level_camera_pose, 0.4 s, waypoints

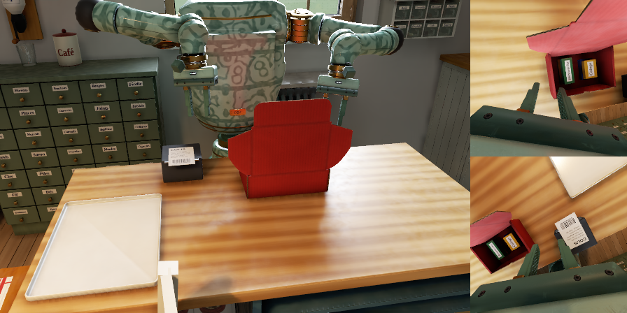R -106 368 998, 4 99 -15, -98 7 17, 37. L 270 412 1028, -15 95 -29, -97 -8 23, 36. Base. Camera 593, -1 45 89, 100 2 0
R474592499504599485402507517037 L567603507485595471403492523036 B500500500

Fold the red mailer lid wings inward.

R482591487519597486418508443037 L572595498461588471426489567036
